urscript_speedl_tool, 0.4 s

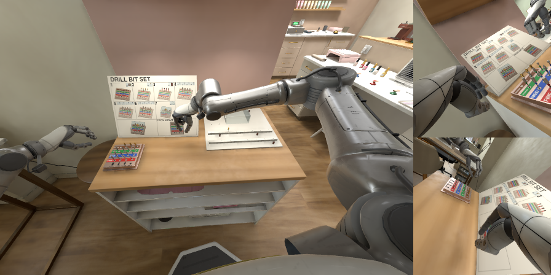R -109 432 482, -7 100 3, -96 -7 28, 4, tips 16 36 134, 17 65 136, 7 47 80, -11 43 71. L -517 445 423, 21 82 53, -30 57 -76, 15, tips 16 -35 134, 24 -66 136, 6 -66 135, -11 -67 131. Base. Head -14 45. Camera 521, 0 71 70, 100 0 0

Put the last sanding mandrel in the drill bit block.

speedl(in_tool([-0.118, -0.201, -0.014, 0.00, 0.03, -0.39]), a=5) # right
rq_move(246) # right
set_thumb([0.000, 0.000, 0.000]) # right
set_index([0.000, 0.000, 0.000]) # right
set_middle([0.000, 0.000, 0.000]) # right
set_ring([0.000, 0.000, 0.000]) # right
speedl(in_tool([0.000, 0.000, 0.000, 0.00, 0.00, 0.00]), a=5) # left
rq_move(220) # left
set_thumb([0.000, 0.000, 0.000]) # left
set_index([0.000, 0.000, 0.000]) # left
set_middle([0.000, 0.000, 0.000]) # left
set_ring([0.000, 0.000, 0.000]) # left
set_base([0.000, 0.000, 0.000])
set_head([0.00, 0.00])
